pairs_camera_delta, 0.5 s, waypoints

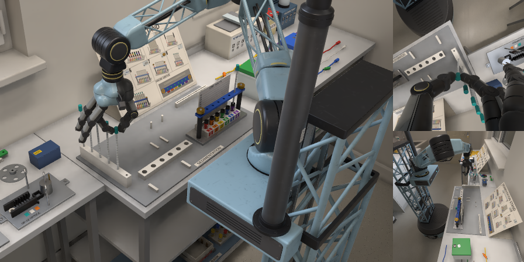R -247 -12 1560, -5 80 60, -94 16 -30, 7, tips 0 -18 175, 30 105 171, 0 13 177, -30 105 171. Camera 1952, 6 -79 -60

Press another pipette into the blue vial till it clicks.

position x=+3 y=-36 z=-28 grip=-7 thumb thumb_x=+0 thumb_y=+10 thumb_z=-4 index index_x=+0 index_y=-10 index_z=+5 middle middle_x=+0 middle_y=-16 middle_z=-8 ring ring_x=+0 ring_y=-7 ring_z=+4
